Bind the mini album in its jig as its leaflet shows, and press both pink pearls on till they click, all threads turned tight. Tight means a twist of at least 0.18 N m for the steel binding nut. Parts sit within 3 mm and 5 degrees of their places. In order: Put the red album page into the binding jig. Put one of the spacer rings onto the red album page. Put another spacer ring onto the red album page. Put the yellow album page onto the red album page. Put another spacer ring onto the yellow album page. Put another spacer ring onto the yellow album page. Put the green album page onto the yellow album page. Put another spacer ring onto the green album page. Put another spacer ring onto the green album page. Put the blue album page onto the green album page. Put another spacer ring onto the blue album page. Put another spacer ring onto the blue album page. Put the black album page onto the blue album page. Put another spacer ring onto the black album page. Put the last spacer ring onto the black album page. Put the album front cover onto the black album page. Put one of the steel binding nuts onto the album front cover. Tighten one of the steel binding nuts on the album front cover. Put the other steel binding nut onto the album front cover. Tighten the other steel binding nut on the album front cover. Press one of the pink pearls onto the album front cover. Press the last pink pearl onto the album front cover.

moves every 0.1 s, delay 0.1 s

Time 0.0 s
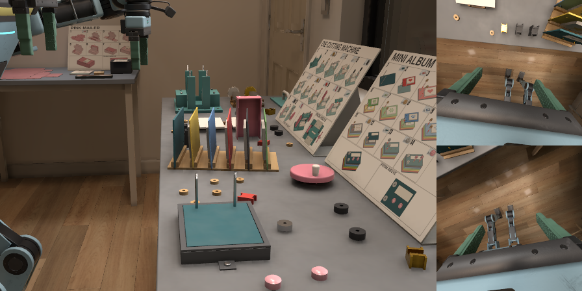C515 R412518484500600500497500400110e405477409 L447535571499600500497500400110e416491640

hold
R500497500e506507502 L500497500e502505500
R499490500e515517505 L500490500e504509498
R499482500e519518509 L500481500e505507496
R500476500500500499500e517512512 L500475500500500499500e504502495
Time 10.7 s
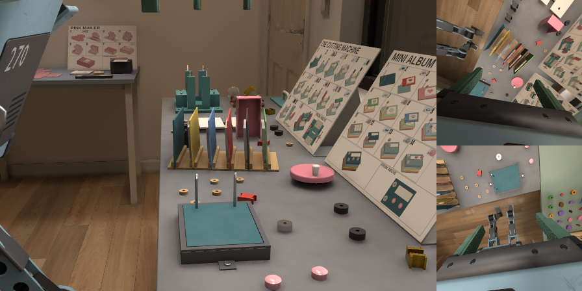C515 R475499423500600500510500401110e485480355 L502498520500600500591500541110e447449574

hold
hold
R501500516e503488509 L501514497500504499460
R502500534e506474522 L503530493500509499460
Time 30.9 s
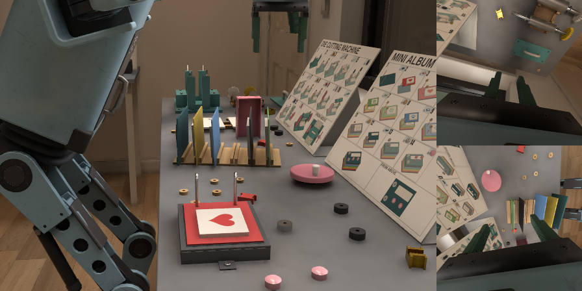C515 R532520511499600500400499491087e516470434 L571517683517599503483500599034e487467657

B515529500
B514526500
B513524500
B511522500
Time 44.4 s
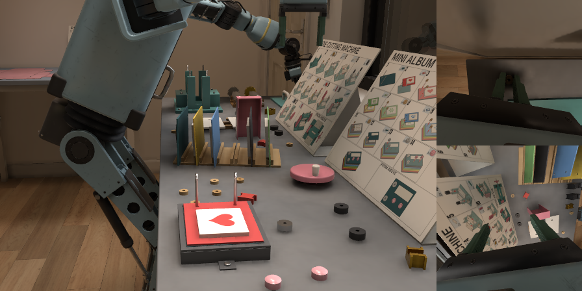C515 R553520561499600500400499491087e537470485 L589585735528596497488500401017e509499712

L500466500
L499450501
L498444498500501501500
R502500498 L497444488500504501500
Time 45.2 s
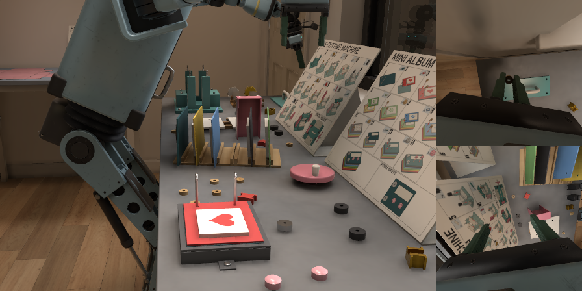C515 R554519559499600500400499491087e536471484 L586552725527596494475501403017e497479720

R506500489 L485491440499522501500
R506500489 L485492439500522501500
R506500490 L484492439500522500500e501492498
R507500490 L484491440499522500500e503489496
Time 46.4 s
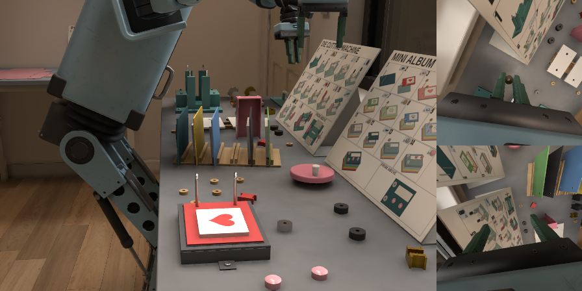C515 R563519546499600500400499491087e531473476 L564540647509596475406500467017e505468712

R506500490 L483491441499522500500
R506500490 L483491442500522500500
R507500490 L484492442500521500500
R507500489 L484492441500521500500
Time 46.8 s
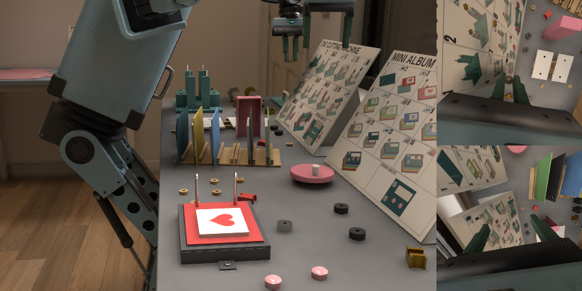C515 R565519541499600500400499491087e530474473 L557536621500596473400500499017e517464699

R506500489 L484491441500521500500
R506500490 L484491442500521500500e522497454
R506500490 L483491443499521501500e519497451
R506500490 L483491443499521501500
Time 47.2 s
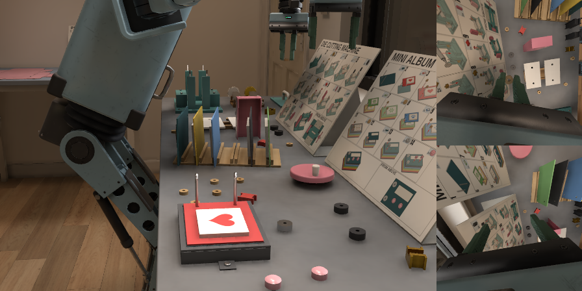C515 R568519537499600500400499491087e528475471 L550532596492596475405500531017e528462680

R506500490 L485492445500520500500
R505500492 L488493456500516499500
R503500495 L491495469499512500500
R502500498 L495497485499506500500
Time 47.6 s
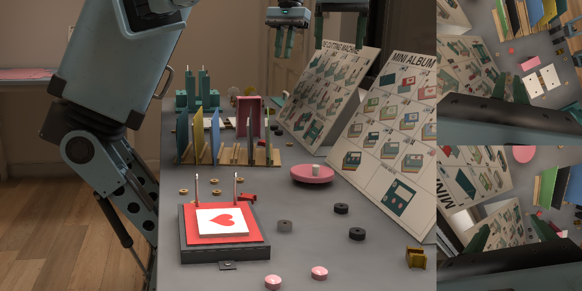C515 R571520532499600500400499491087e527475470 L543529573484596479418499557017e533462658

R501500500 L498499496
L500500500
hold
hold
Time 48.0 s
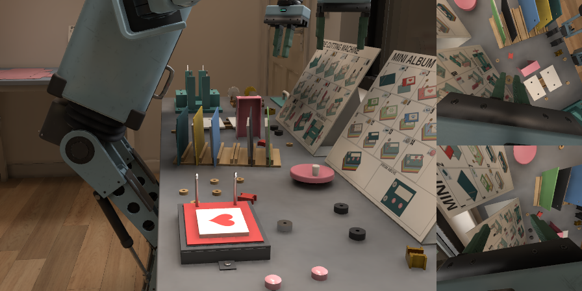C515 R571520532499600500400499491087e527475470 L541528569483596478421500561017e533463655

B499499500
B498496500
L500500500 B497493500
B495490500
B494488500
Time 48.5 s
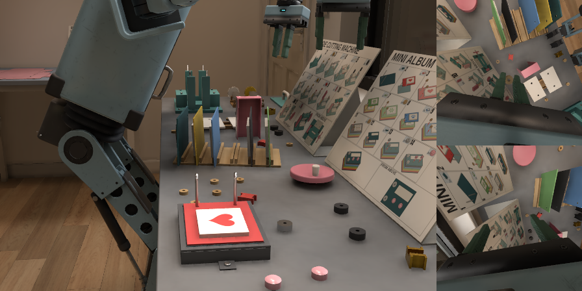C515 R570520530499600500400499491087e526475468 L541528567483596478421500561017e533463653

B492486500
B491483499
B490480499
B489478500
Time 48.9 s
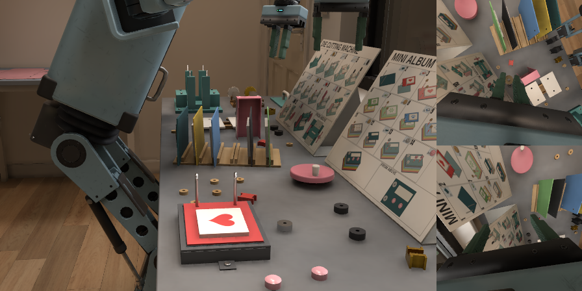C515 R567519523499600500400499492087e523475461 L538528560483596478421500561017e530463647

B487476500
B486474500
B485472499
B485470499
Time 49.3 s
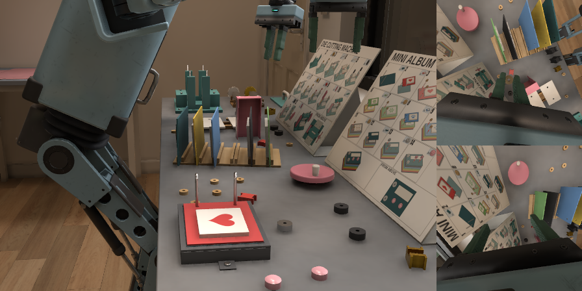C515 R562519511499600500400499492087e519475451 L533528549483596478421500561017e526463636

B484468500
B483467500
B482465499
B481464499
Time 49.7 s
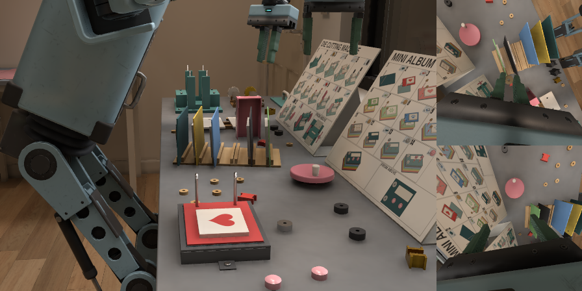C515 R556520496499600500400499492087e513475436 L527528534483596479421500562017e520463621

B480463500
B480462500
B480461499
B480461499
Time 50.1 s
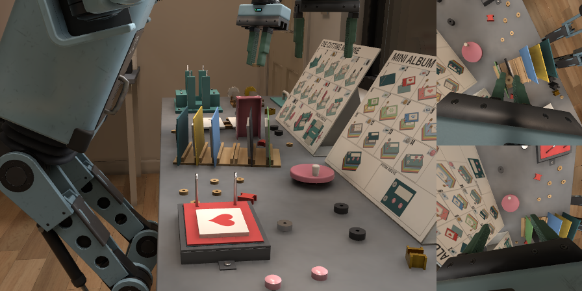C515 R549519479499600500400499492087e505475419 L520528516483596479421500562017e513463604

B480461499
B479461499
B479461499
B480461500
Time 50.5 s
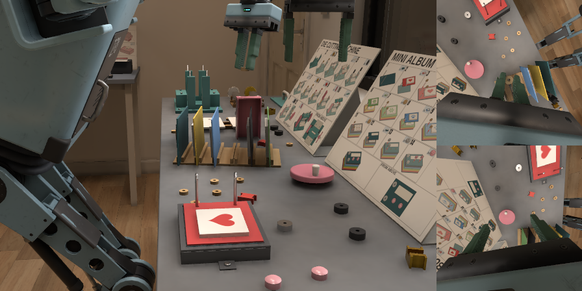C515 R541520461499600500400499492087e497475401 L512528498483596479422500562017e505463586

B480461500
B480461499
B481462499
B481464500
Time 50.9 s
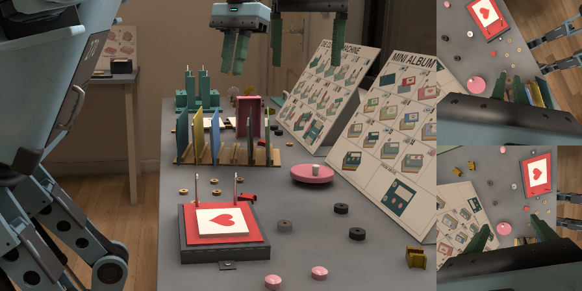C515 R534520443499600500400499492087e490475383 L504528480483596479422500562017e498463568

B482465500
B482466499
B483468499
B484470499
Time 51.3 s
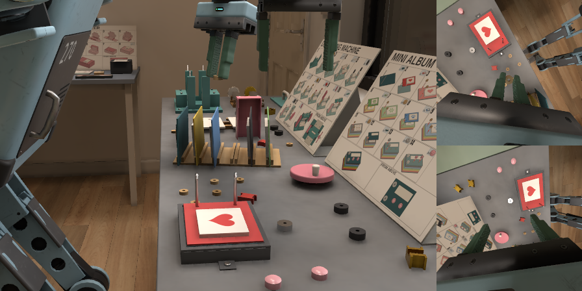C515 R527520427499600500400499493087e483475367 L498528464483596479422500562017e491463552

B485471500
B486473500
B487475500
B488477499
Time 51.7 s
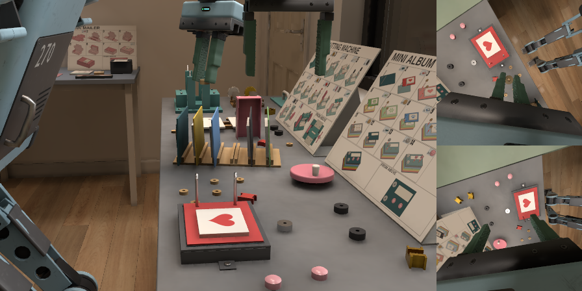C515 R521520414499600500400499493087e477475353 L492528451483596479422500562017e486463538

B490480499
B491482500
B492484500
B493487500
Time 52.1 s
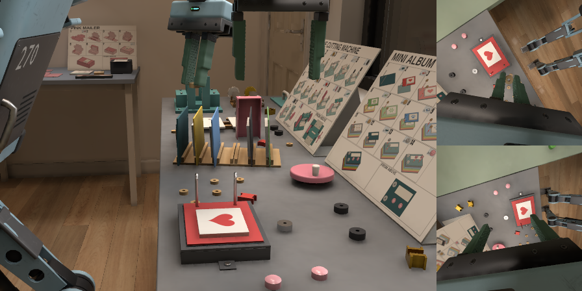C515 R517520405499600500400499493087e472475344 L488528442483596479422500562017e482463529

B495490500
B496493500
B497495500
hold
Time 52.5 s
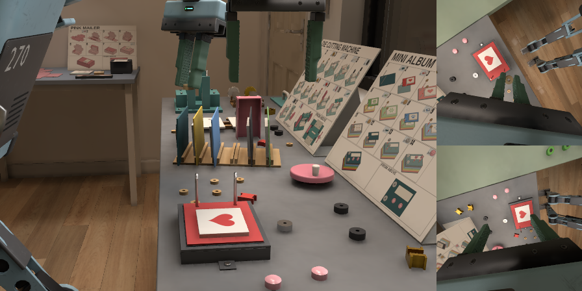C515 R515520400499600500400499493087e470475339 L486528438483596479422500562017e480463524

hold
hold
L501512500
L502526499
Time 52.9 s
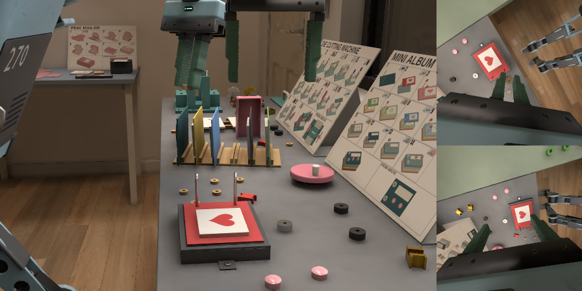C515 R515520400499600500400499493087e470475338 L486528438483596479422500562017e479463523

L502539498
L503546498
L503548498
L503544498
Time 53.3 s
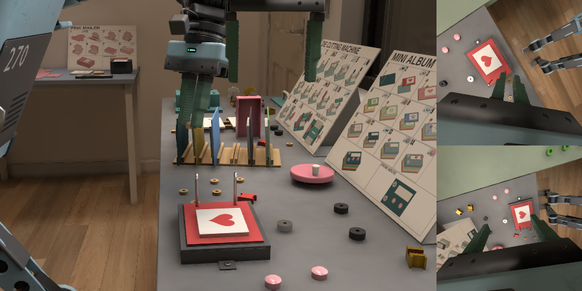C515 R515520400499600500400499493087e470475338 L487546437483596479422500562017e482471521

L502535499
L502525500
L501513500
hold
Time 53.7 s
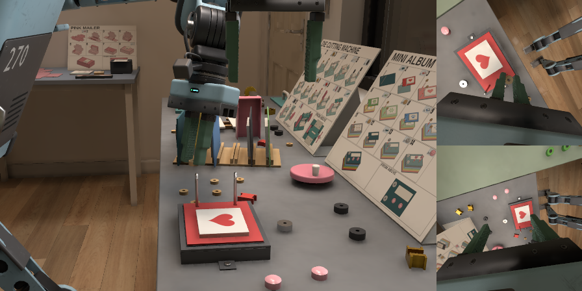C515 R515520400499600500400499493087e470475338 L488560437483596479422500562017e483480519

hold
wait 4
L501504502
L503508503
L502508503
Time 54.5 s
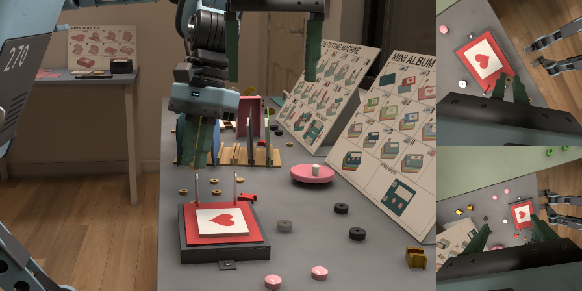C515 R515520400499600500400499493087e470475338 L488561437483596479422500562017e483481519

L501506501
L500506500
L500507500
L500513500
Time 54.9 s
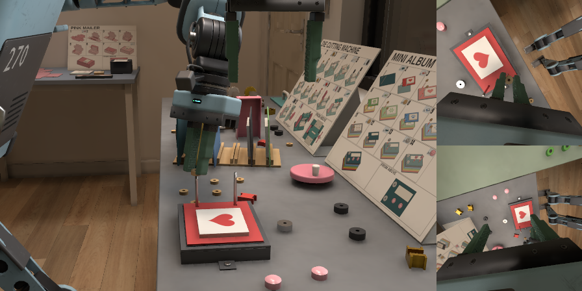C515 R515519400499600500400499493087e470475338 L489564437483596479422500562017e483483519

L500519500
L500523500
L500524500
L500522500
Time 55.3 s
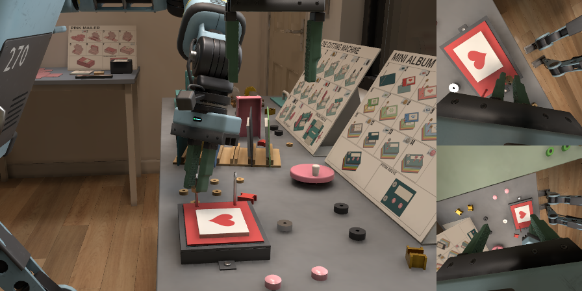C515 R515520400499600500400499493087e470475338 L489573437483596479422500562017e483487518

L500517500
L500509501
L500503500
hold
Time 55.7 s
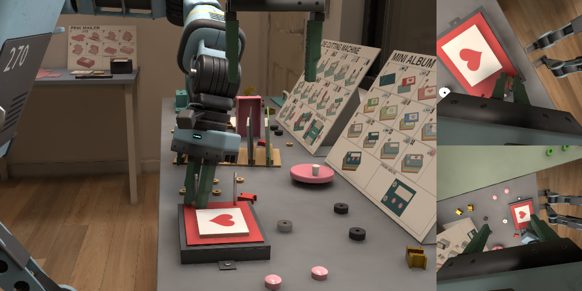C515 R515519400499600500400500493087e470475338 L489578437483596479422500562017e483492517

hold
hold
L500501500500500500517
hold
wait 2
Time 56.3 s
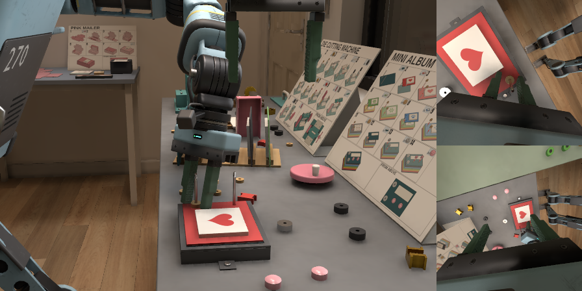C515 R515520400499600500400499493087e470475338 L489578437483596479422500562034e483492517

hold
hold
L500492500
L499477500
L500461503500501500500
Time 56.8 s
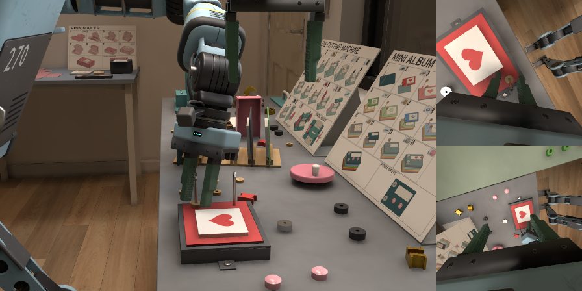C515 R515520400499600500400499493087e470475338 L489576437483596479422500562034e483491517

L501451508500503500500
L502454521500508499500
L503466540500515499500
L503478553500521499500
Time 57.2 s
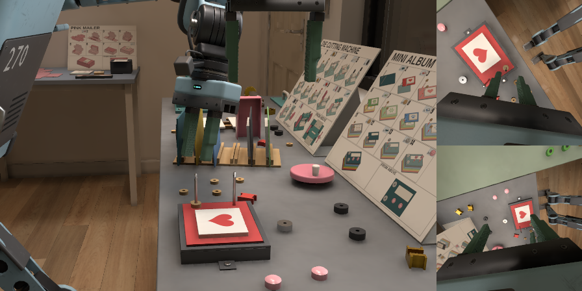C515 R515520400499600500400499493087e470475338 L489557444483596480428501569034e483480524

L504485558499523499500e490491545
L504487558499523499500
L504488559500523499500
L504488559500523499500
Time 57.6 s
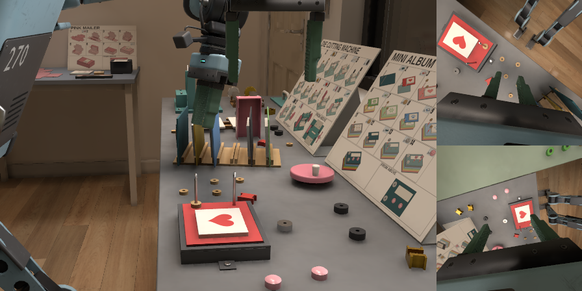C515 R515520400499600500400500493087e470475338 L491550469479597485455504589034e479475544

L505488559500523499500
L505488559500523499500
L504488559500523499500
L504488559500523499500e475496534
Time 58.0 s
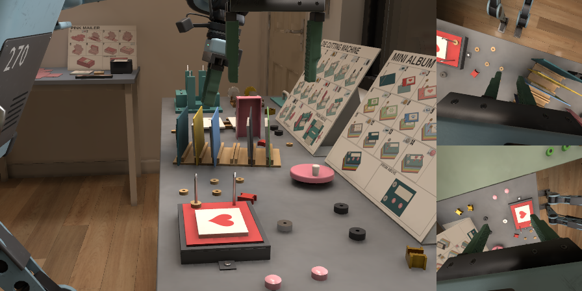C515 R515520400499600500400499493087e470475338 L493544495477597492488505599034e470474562

L505488560500523498500e474495531
L506488559500523498500e474497528
L505488559500523499500e474500526
L505488559500523499500e474499523
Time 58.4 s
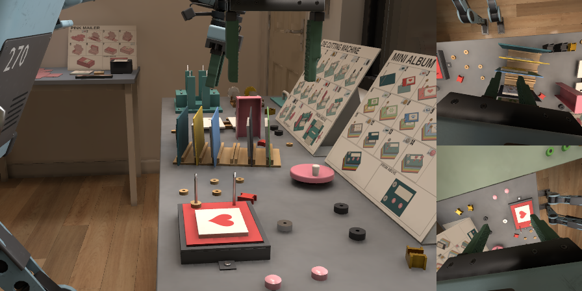C515 R515519400500600500400500493087e470475338 L496539521478598499523507597034e459473576

L505489559500523499500
L506488558500523498500
L506487558500523498500
L505488559500523499500
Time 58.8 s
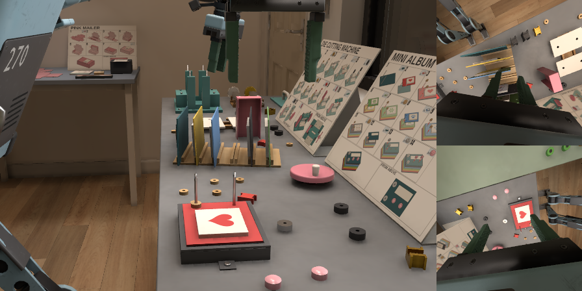C515 R515520400499600500400499493087e470475338 L498534546481598505555506583034e447474587

L505488559500523499500
L506487558500523498500e481499510
L506487558500523498500e481498509
L506488558500523498500e483501508
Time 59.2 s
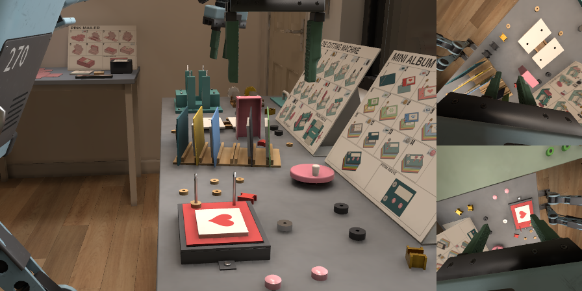C515 R515520400499600500400499493087e470475338 L501528572486599509580506560034e438475593

L506488558500524499500e488500505
L506488557500524499500
L506488557500523498500
L506487557500523498500
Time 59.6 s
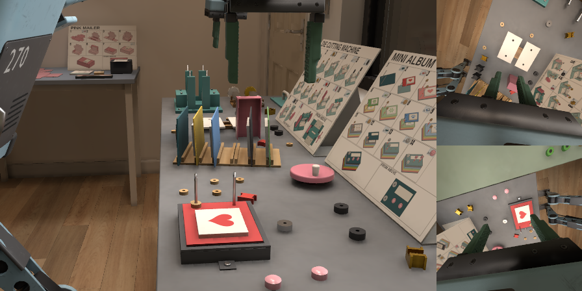C515 R515520400499600500400499493087e470476338 L504523597492599512596504528034e432475595

L506487557500523498500
L507489556500523498500
L507492555500523498500
L506505547500520498500
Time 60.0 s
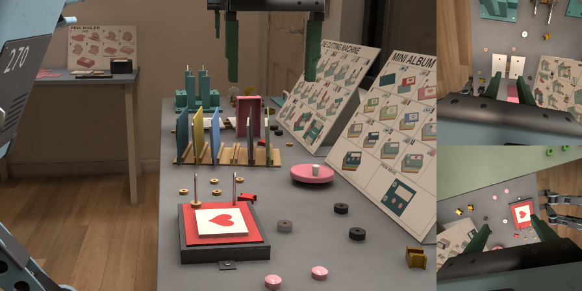C515 R515519400500600500400500493087e470476338 L506518622499599512600501494034e433475595

L505529532500513499500
L504549518501507500500
L503557507e501519502
L501559502501501499500e497518503
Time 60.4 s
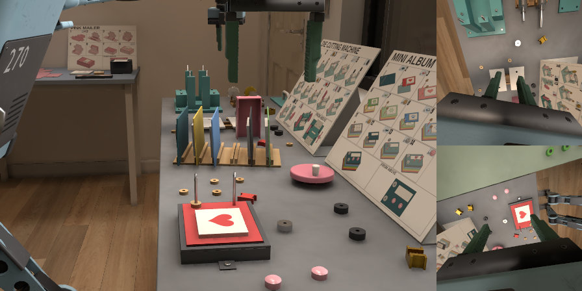C515 R515520400499600500400499493087e470476338 L508532635502599511597501477034e438479593

L501559499
L501560499
L501558499
L501551500
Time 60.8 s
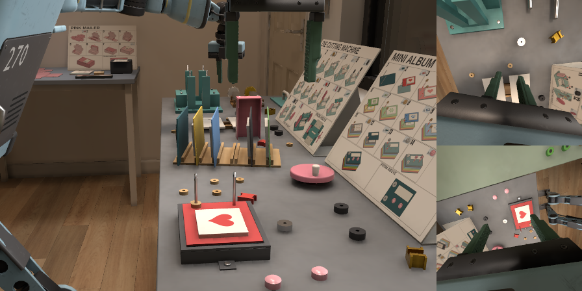C515 R515520400499600500400499493087e470475338 L508558635503599512597500477034e439488593

L500539500
L500524499
L500510500
hold
